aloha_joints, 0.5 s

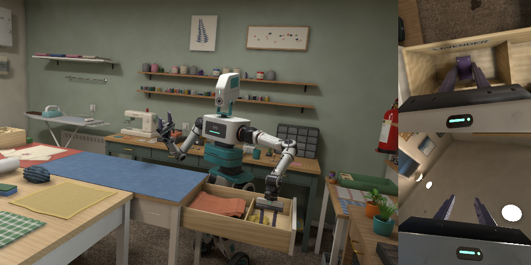R joints 19 22 -11 120 132 -16 140, 505 -107 500, 49 57 66, -85 12 52, 60. L joints 77 86 -102 74 90 -49 19, 418 672 28, 26 15 -95, 49 -87 0, 45. Torso joints 300. Base. Camera 1539 1365 724, -66 -73 -17, -75 66 8
[1.341, 1.502, -1.786, 1.290, 1.570, -0.848, 0.340, 0.35, 0.335, 0.381, -0.201, 2.097, 2.302, -0.286, 2.436, 0.47, 0.300, 0.000, 0.000, 0.000]

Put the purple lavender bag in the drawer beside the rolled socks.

[1.320, 1.497, -1.793, 1.279, 1.593, -0.813, 0.319, 0.54, 0.334, 0.380, -0.200, 2.097, 2.302, -0.287, 2.435, 0.47, 0.300, 0.000, 0.000, 0.000]
